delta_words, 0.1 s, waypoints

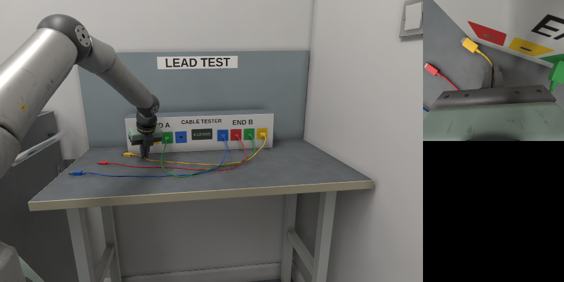R -263 319 974, -22 91 36, 87 1 50, 4. Camera 334, 0 27 96, 100 2 0

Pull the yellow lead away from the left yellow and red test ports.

R right 1 near 3 ccw 2 open 3
